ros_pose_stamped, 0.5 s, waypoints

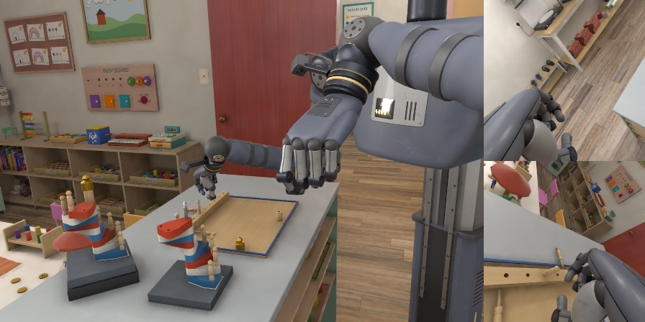R 290 -570 106, -16 -8 -98, 5 -100 7, 11, tips 17 28 106, 17 66 108, 6 43 74, -10 40 66, -22 39 60. L 453 114 353, 0 0 -100, -98 -18 0, 9, tips 18 -30 106, 18 -64 107, 7 -44 74, -10 -40 66, -22 -39 59. Base. Camera 782 494 541, -49 -83 -26, -85 52 -5
right_pose: {position: {x: 0.2896, y: -0.5698, z: 0.1055}, orientation: {x: 0.996, y: 0.021, z: -0.080, w: 0.038}}
right_gripper: {position: 0.0113}
right_thumb: {thumb_x: 0.0174, thumb_y: 0.0282, thumb_z: 0.1063}
right_index: {index_x: 0.0174, index_y: 0.0658, index_z: 0.1077}
right_middle: {middle_x: 0.0063, middle_y: 0.0432, middle_z: 0.0742}
right_ring: {ring_x: -0.0097, ring_y: 0.0400, ring_z: 0.0659}
right_little: {little_x: -0.0215, little_y: 0.0393, little_z: 0.0596}
left_pose: {position: {x: 0.4527, y: 0.1145, z: 0.3534}, orientation: {x: 0.769, y: -0.639, z: 0.002, w: 0.001}}
left_gripper: {position: 0.0091}
left_thumb: {thumb_x: 0.0177, thumb_y: -0.0296, thumb_z: 0.1062}
left_index: {index_x: 0.0176, index_y: -0.0639, index_z: 0.1075}
left_middle: {middle_x: 0.0065, middle_y: -0.0436, middle_z: 0.0738}
left_ring: {ring_x: -0.0100, ring_y: -0.0404, ring_z: 0.0658}
left_little: {little_x: -0.0218, little_y: -0.0394, little_z: 0.0591}
base: {forward: 0.0000, left: 0.0000, turn_left: 0.000}

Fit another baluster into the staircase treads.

right_pose: {position: {x: 0.3109, y: -0.5336, z: 0.1019}, orientation: {x: 0.969, y: -0.234, z: 0.074, w: 0.035}}
right_thumb: {thumb_x: 0.0175, thumb_y: 0.0281, thumb_z: 0.1064}
right_index: {index_x: 0.0172, index_y: 0.0658, index_z: 0.1077}
right_middle: {middle_x: 0.0063, middle_y: 0.0433, middle_z: 0.0748}
right_ring: {ring_x: -0.0105, ring_y: 0.0399, ring_z: 0.0661}
right_little: {little_x: -0.0214, little_y: 0.0394, little_z: 0.0597}
left_pose: {position: {x: 0.4528, y: 0.1145, z: 0.3535}, orientation: {x: 0.769, y: -0.639, z: 0.002, w: 0.001}}
left_gripper: {position: 0.0100}
left_thumb: {thumb_x: 0.0177, thumb_y: -0.0293, thumb_z: 0.1063}
left_index: {index_x: 0.0176, index_y: -0.0639, index_z: 0.1073}
left_middle: {middle_x: 0.0065, middle_y: -0.0437, middle_z: 0.0736}
left_ring: {ring_x: -0.0100, ring_y: -0.0405, ring_z: 0.0656}
left_little: {little_x: -0.0214, little_y: -0.0399, little_z: 0.0588}
base: {forward: 0.0000, left: 0.0000, turn_left: 0.001}
